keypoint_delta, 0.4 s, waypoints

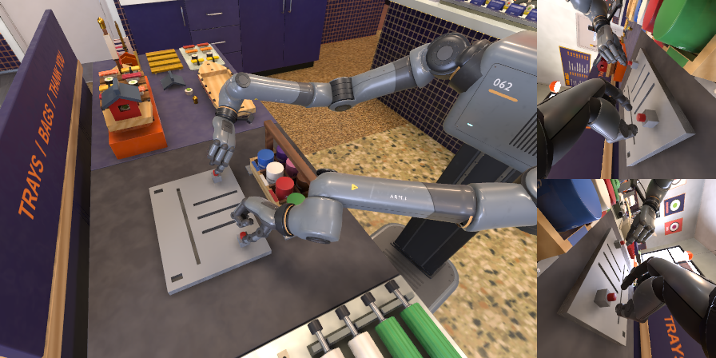R -157 541 565, -50 78 -37, 32 -23 -92, 16, tips 17 24 123, 25 68 125, 6 44 75, -13 41 67. L -58 541 342, -60 79 -14, 48 22 -85, 15, tips 17 -24 124, 25 -68 125, 6 -44 75, -13 -40 67. Base. Camera 620, 0 73 69, 100 -1 0

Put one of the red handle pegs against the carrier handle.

R500511498499502507501501498t500500499i500500500m500501500r500500500 L499512502501500496497498504i500500500m500500500r500500500 B500500500
